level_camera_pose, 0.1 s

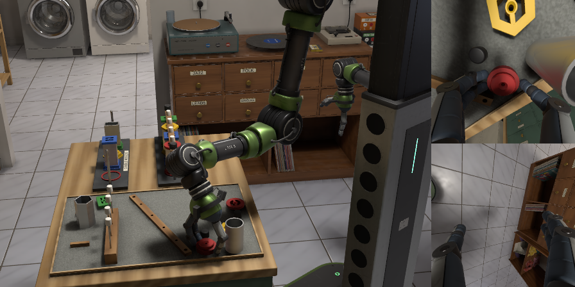R 464 897 2071, -20 86 47, -34 -51 79, 126, tips 0 -75 146, 12 74 147, -12 74 147. L -35 872 1192, -1 100 1, 77 1 -64, 52, tips 0 36 145, 12 -33 146, -12 -33 147. Base. Camera 1717, -1 44 90, 100 1 0
R616724768480586547466449579126t500500500i500500500m500500500 L491718548499600501577501436052t500500500i500500500m500500500 B500500500

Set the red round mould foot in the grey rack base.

L491718548499600501577502436034t500497500i500504500m500504500
